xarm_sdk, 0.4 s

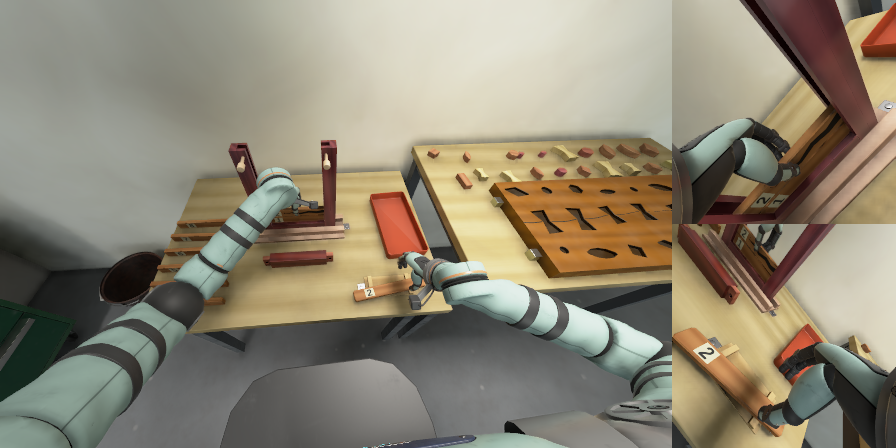R 365 -229 800, 0 0 -100, 99 11 0, 49, tips 13 8 104, 18 70 105, 4 70 106. L 599 54 820, -3 0 -100, -100 7 3, 7, tips 14 -31 105, 19 -51 104, 3 -51 103. Base. Camera 146 -10 1344, 60 -8 -80, -11 -99 1
right.set_servo_cartesian([365.3, -228.8, 799.6, -179.9, -0.1, 96.5])
right.set_gripper_position(515)
right.move_thumb(13.0, 8.5, 104.4)
right.move_index(18.0, 69.9, 105.3)
right.move_middle(3.6, 69.9, 105.6)
left.set_servo_cartesian([599.5, 54.2, 819.6, 178.0, 0.0, -94.1])
left.set_gripper_position(75)
left.move_thumb(13.8, -31.3, 104.8)
left.move_index(18.8, -51.3, 104.0)
left.move_middle(3.3, -50.6, 102.8)
base.move(0.0, 0.0, 0.0)

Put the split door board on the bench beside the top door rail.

right.set_servo_cartesian([365.4, -228.6, 799.7, -179.9, -0.1, 96.5])
right.set_gripper_position(511)
right.move_thumb(12.4, 8.3, 103.9)
right.move_index(18.0, 69.7, 105.3)
right.move_middle(3.5, 69.8, 105.6)
left.set_servo_cartesian([599.7, 53.9, 854.8, 178.0, 0.0, -94.0])
left.set_gripper_position(0)
left.move_thumb(14.4, -42.5, 101.1)
left.move_index(18.3, -46.1, 102.0)
left.move_middle(3.8, -46.0, 100.6)
